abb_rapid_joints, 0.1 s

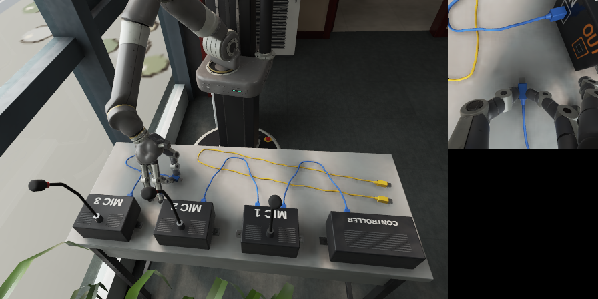R joints 24 34 8 108 17 54 -46, 579 -29 30, 7 44 -89, 99 -15 0, 10, tips 0 -19 174, 30 105 172, 0 14 175, -30 104 172. Torso joints 655. Base. Camera 1075 400 831, -61 -27 -74, -32 95 -8
MoveAbsJ [23.7,33.9,8.4,108.1,16.5,54.2,-45.7], vmax, fine, tool0;
g_MoveTo 10.0;
Set_thumb [0.0,-19.0,174.4];
Set_index [30.3,105.3,171.6];
Set_middle [0.0,14.3,175.5];
Set_ring [-30.3,103.7,172.4];
Set_torso [654.8];
Set_base [0.0,0.0,0.0];

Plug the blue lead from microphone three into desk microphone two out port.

MoveAbsJ [23.1,31.0,8.1,108.4,15.9,56.2,-43.9], vmax, fine, tool0;
g_MoveTo 0.0;
Set_thumb [0.0,6.0,162.4];
Set_index [30.3,102.1,172.8];
Set_middle [0.0,-20.7,156.5];
Set_ring [-30.3,99.7,174.4];
